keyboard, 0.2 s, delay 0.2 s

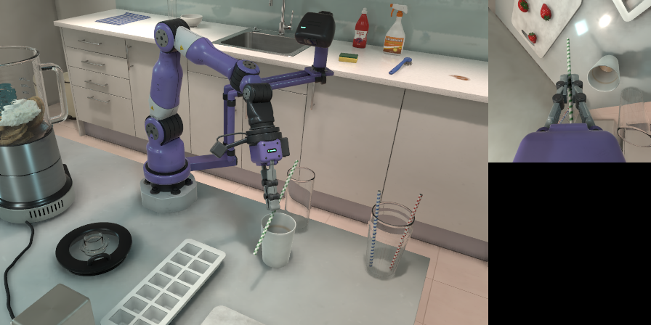R 64 463 666, 16 88 -46, -30 48 82, 5. Camera 649, 1 49 87, 100 -2 0

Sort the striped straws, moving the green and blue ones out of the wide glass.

> d22 r30 w37 i7 e3 l6 x5
